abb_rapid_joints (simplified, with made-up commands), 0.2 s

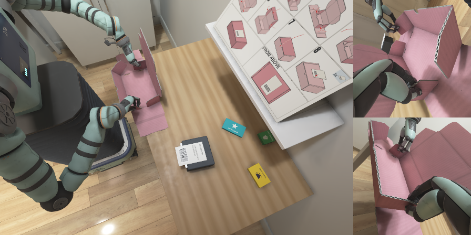R joints 1 38 -25 134 41 -67 21, 370 -148 804, 25 6 -97, 73 64 23, 1, tips 11 34 101, 17 44 102, 3 51 104. L joints 39 46 -48 110 74 -59 -25, 452 93 790, 37 0 -93, 0 100 0, 0, tips 14 -31 103, 17 -40 104, 4 -43 105. Torso joints 228. Base. Camera 418 -537 1506, 15 36 -92, 93 -36 1
T_ROB_R: MoveAbsJ [1.5,38.0,-24.8,134.4,40.6,-66.8,21.4], v10, fine, tool0;
T_ROB_R: g_MoveTo 0.8;
T_ROB_R: Set_thumb [10.7,34.2,101.4];
T_ROB_R: Set_index [17.4,44.4,102.5];
T_ROB_R: Set_middle [3.4,50.8,104.2];
T_ROB_L: MoveAbsJ [38.6,46.4,-48.0,110.3,73.6,-59.3,-25.0], v10, fine, tool0;
T_ROB_L: g_MoveTo 0.0;
T_ROB_L: Set_thumb [13.5,-30.7,103.4];
T_ROB_L: Set_index [17.3,-39.9,104.2];
T_ROB_L: Set_middle [3.8,-43.1,104.7];
Set_torso [228.5];
Set_base [0.0,0.0,0.0];

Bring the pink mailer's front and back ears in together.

T_ROB_R: MoveAbsJ [1.7,22.7,-27.7,134.7,30.2,-83.5,34.5], v400, fine, tool0;
T_ROB_R: g_MoveTo 0.0;
T_ROB_R: Set_thumb [14.6,38.2,100.9];
T_ROB_R: Set_index [17.3,42.8,103.0];
T_ROB_R: Set_middle [3.4,46.6,102.8];
T_ROB_L: MoveAbsJ [38.5,46.4,-48.0,110.2,73.7,-59.2,-25.0], v10, fine, tool0;
T_ROB_L: Set_thumb [18.7,-52.2,93.9];
T_ROB_L: Set_index [15.3,-21.6,92.8];
T_ROB_L: Set_middle [3.9,-40.7,103.4];
Set_base [0.2,0.1,0.0];
